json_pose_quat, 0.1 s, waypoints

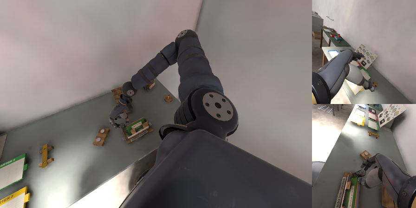R 402 -190 955, -24 10 -97, 65 75 -8, 32, tips 15 24 124, 24 71 126, 6 70 125, -10 41 66, -21 39 60. L 360 400 1288, 66 -62 -43, -73 -66 -17, 96, tips 15 12 123, 21 -106 124, 4 -106 125, -13 -107 122, -28 -104 102. Base. Head -57 52. Camera 91 -63 1492, 34 -52 -78, -84 -54 0
{"right": {"position": [0.402, -0.190, 0.955], "rotation": [0.131, -0.351, -0.927, -0.006], "gripper": 0.032, "thumb": [0.015, 0.024, 0.124], "index": [0.024, 0.071, 0.126], "middle": [0.006, 0.070, 0.125], "ring": [-0.010, 0.041, 0.066], "little": [-0.021, 0.039, 0.060]}, "left": {"position": [0.360, 0.400, 1.288], "rotation": [0.149, 0.752, -0.386, 0.514], "gripper": 0.096, "thumb": [0.015, 0.012, 0.123], "index": [0.021, -0.106, 0.124], "middle": [0.004, -0.106, 0.125], "ring": [-0.013, -0.107, 0.122], "little": [-0.028, -0.104, 0.102]}, "base": [0.000, 0.000, 0.000], "head": [-0.998, 0.902]}

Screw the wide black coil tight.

{"right": {"position": [0.401, -0.191, 0.954], "rotation": [0.125, -0.179, -0.975, -0.029], "ring": [-0.010, 0.041, 0.065]}, "left": {"position": [0.360, 0.399, 1.288]}, "head": [-0.996, 0.901]}
